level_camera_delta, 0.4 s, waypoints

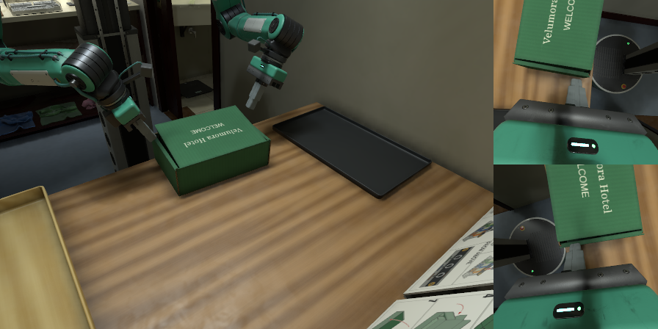R -223 420 659, 39 89 24, 52 0 -85, 0. L 27 405 815, -40 88 -25, -53 0 85, 0. Base. Camera 1279, 2 61 80, 100 -4 0

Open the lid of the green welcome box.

R500500501500500499500 L492514499499502500501 B500500500
